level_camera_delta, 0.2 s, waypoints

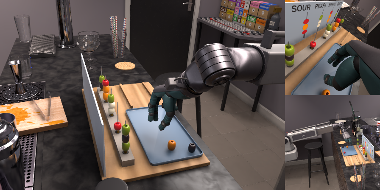R 55 381 574, -19 98 -10, -46 0 89, 28, tips 15 26 122, 24 69 123, 6 69 123, -9 31 79, -19 32 71. Base. Camera 471, 2 47 88, 100 -4 0

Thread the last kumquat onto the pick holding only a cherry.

R533510481503500495501t500499500i500500500m500500500r500500500l501500500 B500500500
